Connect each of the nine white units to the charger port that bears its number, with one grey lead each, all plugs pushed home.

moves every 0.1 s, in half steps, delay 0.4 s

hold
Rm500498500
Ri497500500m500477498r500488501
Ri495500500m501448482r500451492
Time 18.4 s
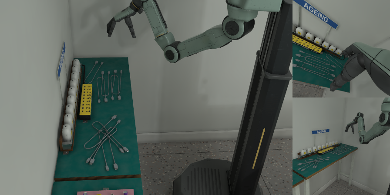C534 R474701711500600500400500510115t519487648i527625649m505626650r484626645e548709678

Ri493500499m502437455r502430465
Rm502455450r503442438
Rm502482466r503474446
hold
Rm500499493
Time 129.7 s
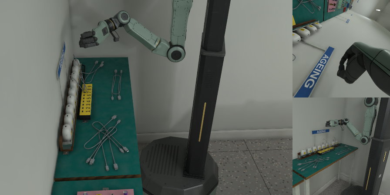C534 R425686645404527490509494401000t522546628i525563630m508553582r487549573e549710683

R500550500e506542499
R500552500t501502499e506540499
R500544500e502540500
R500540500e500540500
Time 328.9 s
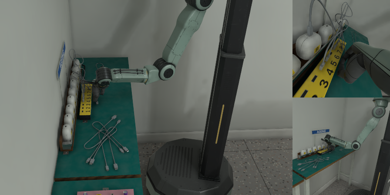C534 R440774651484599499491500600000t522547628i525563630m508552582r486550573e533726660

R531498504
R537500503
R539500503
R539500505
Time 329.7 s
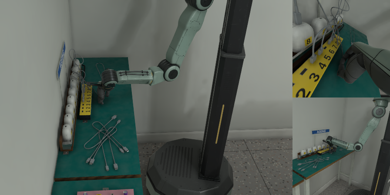C534 R449775652483599499491500600000t522547628i525563630m508552582r486550573e542730663

Ri501494497m500500497r500501497
R500500500t501504498i501497498m500500496r500501497
Rt500501499i500499499m500501497r500501497
R496500501m500501500r500499500
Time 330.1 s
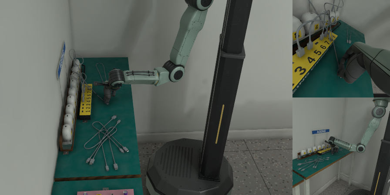C534 R457775653483599499491500600000t522548628i525562630m508553581r486550573e548732665

R492498499i500499499m500500503r500499502
R492490499
R498478500m500500503r500500502
R500472500
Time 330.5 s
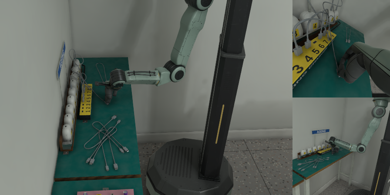C534 R457775653484599499491500600000t522547628i525562630m508553578r486551569e547731665

R500472500m500500501
R500478500
R500488500
hold
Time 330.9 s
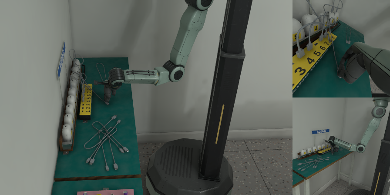C534 R456772653484599499491500600000t522547628i525563630m508553581r486550572e546731665

R500498500
hold
hold
hold
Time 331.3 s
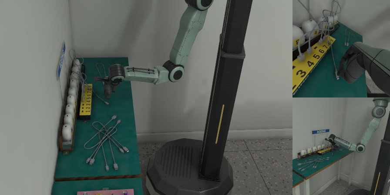C534 R456768653484599499491500600000t522547628i525563630m508553582r486550572e546731664

R498494502498490500500t501500500i500500499m500500501r500499501
R498488502498478502500t500497500i500505500m500500503r500499504
R499484504496462503500t500493500i499510500r500499506
R497482506494448503500t500492501i499510501m500500503r500499506
R495486507494444503500m500500503
R495490505494444503500m500500505
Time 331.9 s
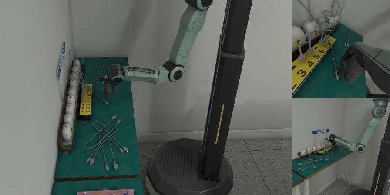C534 R456766653483599497483500598000t522546628i525564630m508553583r486549574e548732666

R495492505492444503500
R495494505492444503500
R493494505494444503500t500501500i500499500
R492496503494444503500
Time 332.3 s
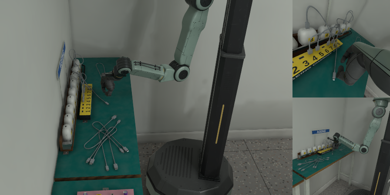C534 R455763653485598487449504586005t522539629i524574631m508553587r486548580e558734672

R494500503492444503500
R492500503492444503500
R492502503492444503500
R492504501492444503500
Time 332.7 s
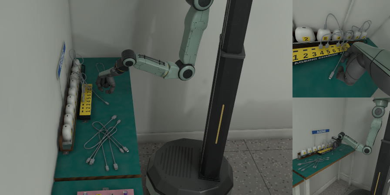C534 R453762654493597477414506551005t522539629i524574631m508553590r486548580e564735677

R492504501492444503500
R494506501494444503500
R496510499494442503500
R495514497494442503500
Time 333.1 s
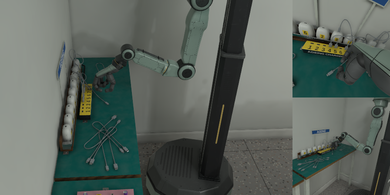C534 R453762654502596471401506515004t522539629i524573631m508553590r486548580e562735678

R497516496494444501500
R499518494494448501500
R499516494494460501500
R501514496496476501500
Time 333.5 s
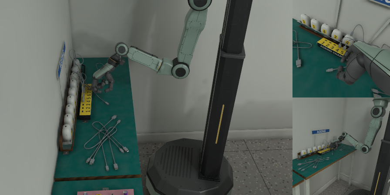C534 R452764654513594470405503470004t522539629i524573631m508553590r486548580e553734680

R502510498498488500500
R502504500500494500500
hold
R500502500500498500500
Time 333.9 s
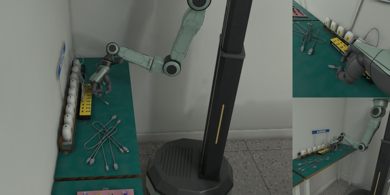C534 R452768653522593472421501439004t522539629i524573631m508553590r486548580e544731682

hold
hold
hold
R503502494507502505500
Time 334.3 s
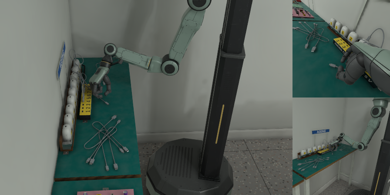C534 R452769652523593473423500436004t522539629i524573631m508553590r486548580e543731682

R505506489511506509500
R505514489511506509500
R503520492509504509500
R503524494
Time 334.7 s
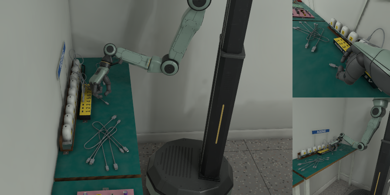C534 R452769652522594474423500436004t522539629i524573631m508553590r486548580e544732682

R501522496
R502518498
R504512497
R502506498
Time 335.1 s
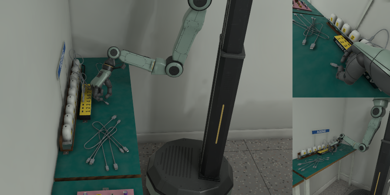C534 R453774650516597480421500438004t522539629i524573631m508553590r486548580e549733680

hold
hold
Rt500501500i500498500
Rt500504500i500495500
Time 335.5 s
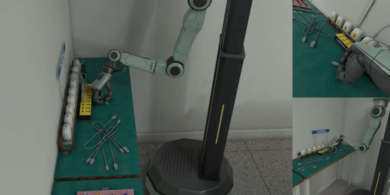C534 R453776650516597480421500438004t522539629i524573631m508553590r486548580e550733680

Ri500495500
Rt500504500i501494500
Rt500504500i501494500
Ri501494500
Rt500504499
R500496500t500505499
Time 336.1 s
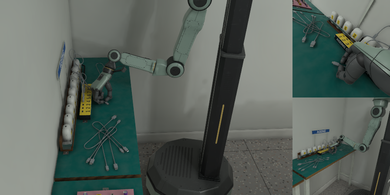C534 R453776650516597480421500438000t522543629i524568631m508553590r486548580e550733680

R500490502t500501498i500498498
R497482505t501504497i501494496m500500497r500501497
R495478505t502507495i502491494m500499496r500500496
R497478505t501509496i502491495
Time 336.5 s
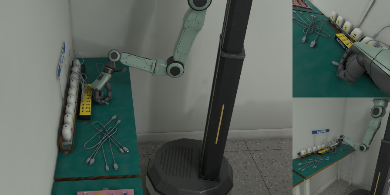C534 R453776650516597480421500438000t522546629i525563632m508553590r486548580e550733680

R497480505m500500496r500500497
R499484504m500500496r500500497
R498490502m500500496r500500497
Ri501490494m500500496r500501497
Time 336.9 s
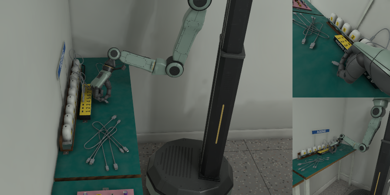C534 R452772650516597480421500438000t523546629i526563631m508552587r486548577e549733680

Rm500500496r500501497
hold
Rm500501497r500501497
hold
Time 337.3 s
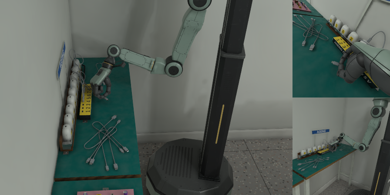C534 R452769651516597480421500438000t523546629i527563632m508552581r486549573e548732680

R498492500503498506500
R496480501506494513500t502509495m500501499r500502498
R486464504512488527500
R475450506517484538500
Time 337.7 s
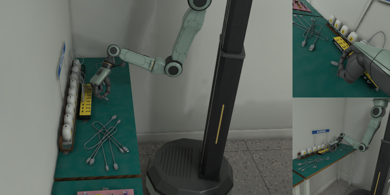C534 R452769651516597480421500438000t522546629i527563632m508553577r486550569e548732680

R465446509520480542500
R459450512520480544500
R455454512520480544500
R453456512520480544500
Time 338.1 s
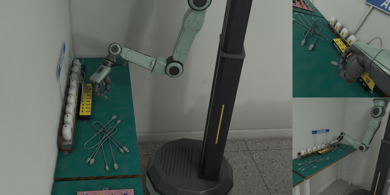C534 R449763652502599487426493433000t522546629i527563632m508554576r486552567e549733680

R451458513520482546500
R452462515520482546500t501508496i499493495
R452466515520480544500
R452468517520480544500
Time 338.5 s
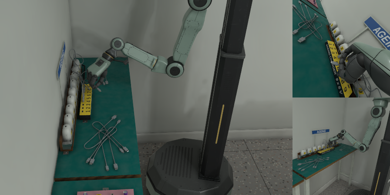C534 R438752655469595501442482420000t522547628i527562631m508554576r486552567e549733680

R452472517520480546500t502508497
R452478517520482546500
R456484514518482544500
R459490514518482542500t501505498i501495497m500501498r500501499
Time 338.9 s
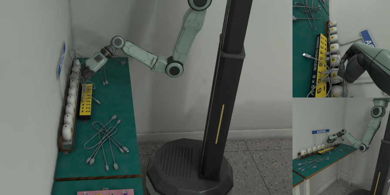C534 R426743659439579508462479410000t522548627i525561630m508554576r486552567e548733680

R463500513517484538500t501500500i501500499
R471510510517484534500t501499500m500499502r500499502
R483514506514488526500i501500499m500498505r500498504
R492514503508494517500t500501500i500497499m500498505r500498505
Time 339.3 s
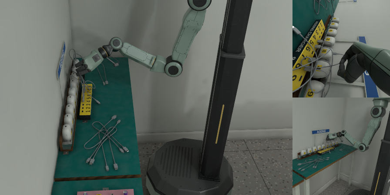C534 R414737662415552507482484403000t522548628i525561630m508554576r486552567e547732681

R498510500503496510500t501505498i501494497m500499504
R500506498t501508496i501491495m500501500r500499500
R500504500502500502500m500501498r500500498
Rt502508496m500501497r500501497
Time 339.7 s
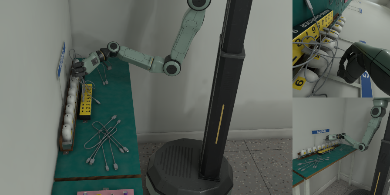C534 R408738664405530502495492400000t522547628i526562630m508553579r486551570e546732682

Rt502509496i502491495m500500497
Rr500501498
hold
hold
